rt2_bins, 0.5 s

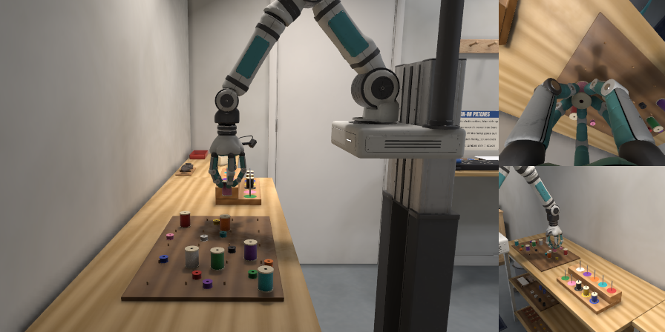R 513 29 134, 0 1 -100, 32 95 1, 26, tips 0 -20 146, 19 -6 146, 12 17 146, -13 18 147, -20 -6 146. Base. Camera 455 1190 396, -1 -98 -18, -100 1 1

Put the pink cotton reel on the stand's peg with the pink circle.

0 105 35 132 128 128 128 237 128 128 128 128 128 128 128 128 128 128 128 128 128 128 128 128 128 128
